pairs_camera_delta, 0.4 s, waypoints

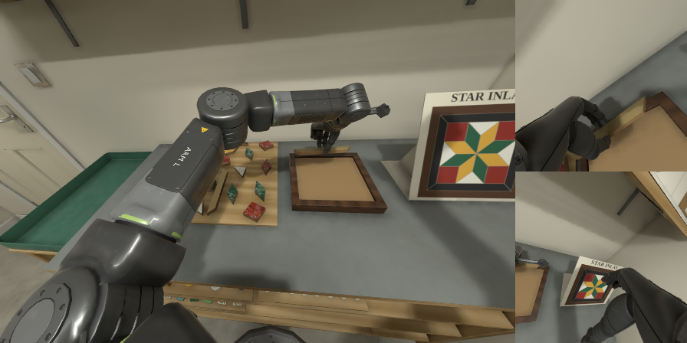R 411 -164 227, 8 75 66, 58 -57 58, 96, tips 15 -12 123, 21 106 124, 4 106 125, -13 107 122, -28 104 102. L 238 -85 619, 1 75 66, 4 66 -75, 16, tips 15 -31 124, 24 -62 125, 6 -62 125, -10 -43 56, -22 -41 51. Base. Head 36 35. Camera 1290, -8 -75 -66

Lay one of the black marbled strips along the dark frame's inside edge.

R: position x=+0 y=+0 z=+0 rotation rx=-0.1 ry=+0.0 rz=+0.0 | L: position x=+5 y=+2 z=+8 rotation rx=+0.6 ry=+4.9 rz=+5.8 grip=-15 thumb thumb_x=+1 thumb_y=-19 thumb_z=-7 index index_x=-1 index_y=+8 index_z=-2 middle middle_x=-1 middle_y=+11 middle_z=-5 ring ring_x=+0 ring_y=+0 ring_z=+0 little little_x=+1 little_y=+0 little_z=+1 | base forward=+0 left=+0 turn_left=+0.0
